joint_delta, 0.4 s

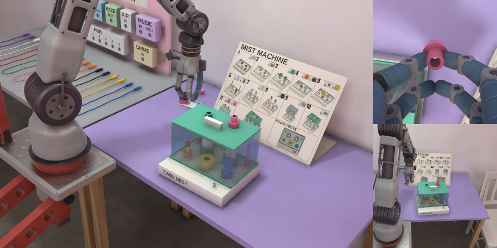R joints 16 17 122 0 42 -29, 719 -123 931, -1 0 -100, 98 22 -1, 13, tips 18 -14 146, 18 15 146, -18 6 143, -18 -6 144. Torso joints 363. Base. Camera -274 -971 1634, 64 55 -53, 66 -75 3

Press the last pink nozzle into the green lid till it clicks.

R610455459498586386488t500510496i500485494m500494497r500506497 B500500500
